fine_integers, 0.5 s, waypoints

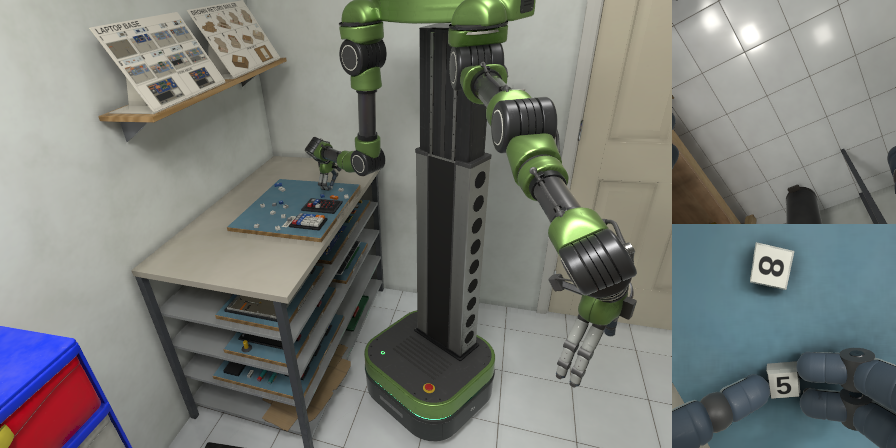R 10 -594 23, 0 0 -100, 95 32 0, 15, tips 0 -17 129, 12 16 131, -12 16 131. L 468 759 295, 0 0 -100, -100 0 0, 126, tips 0 75 145, 12 -74 147, -12 -74 147. Base. Camera 1117 954 906, -51 -70 -49, -77 63 -10
969,-59406,2259,-18328,-25500,-45,1527,0,-1668,12915,1152,1560,13079,-1151,1578,13051,46761,75949,29509,22178,-22156,2,12610,0,7518,14543,1152,-7410,14652,-1151,-7410,14652,0,0,0

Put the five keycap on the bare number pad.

983,-59336,3148,-18374,-25570,10,0,0,-1203,12800,1151,1115,12971,-1151,1155,12923,46736,76017,29450,22190,-22160,1,12610,0,7519,14542,1151,-7410,14652,-1151,-7410,14652,-5,1,-7
